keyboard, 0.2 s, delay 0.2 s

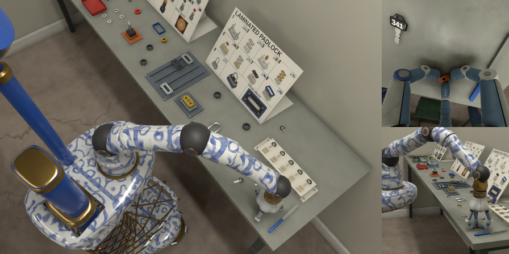R 274 1284 357, -2 100 0, 40 0 -92, 24, tips 0 -20 133, 17 10 133, -17 10 133. Base. Camera 1285, 0 87 49, 100 0 0

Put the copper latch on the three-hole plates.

> x24 thumb 0 3 0 index -2 -2 0 middle 3 -1 0
